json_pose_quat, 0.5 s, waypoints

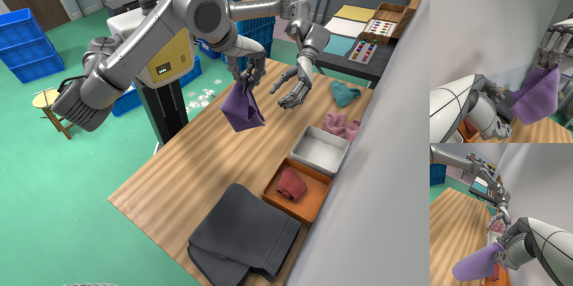R 611 -38 1244, 1 0 -100, 21 98 0, 0, tips 18 47 133, 25 63 135, 6 59 134, -12 56 131. L 628 109 1122, -30 -73 -61, -90 43 -7, 55, tips 13 -15 134, 25 -87 135, 7 -87 135, -11 -87 131. Base. Camera 955 -396 1601, -51 36 -78, 64 76 -7
{"right": {"position": [0.611, -0.038, 1.244], "rotation": [0.003, 0.107, 0.994, 0.002], "gripper": 0.000, "thumb": [0.018, 0.047, 0.133], "index": [0.025, 0.063, 0.135], "middle": [0.006, 0.059, 0.134], "ring": [-0.012, 0.056, 0.131]}, "left": {"position": [0.628, 0.109, 1.122], "rotation": [0.357, 0.468, -0.765, 0.262], "gripper": 0.055, "thumb": [0.013, -0.015, 0.134], "index": [0.025, -0.087, 0.135], "middle": [0.007, -0.087, 0.135], "ring": [-0.011, -0.087, 0.131]}, "base": [0.000, 0.000, 0.000]}

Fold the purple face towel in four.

{"right": {"position": [0.611, -0.044, 1.243], "rotation": [0.000, 0.019, 1.000, 0.001], "thumb": [0.019, 0.057, 0.129], "index": [0.023, 0.053, 0.132], "middle": [0.006, 0.055, 0.133], "ring": [-0.012, 0.057, 0.131]}, "left": {"position": [0.634, 0.092, 1.111], "rotation": [0.377, 0.414, -0.785, 0.265], "thumb": [0.012, -0.015, 0.134], "middle": [0.007, -0.086, 0.135], "ring": [-0.011, -0.086, 0.131]}}
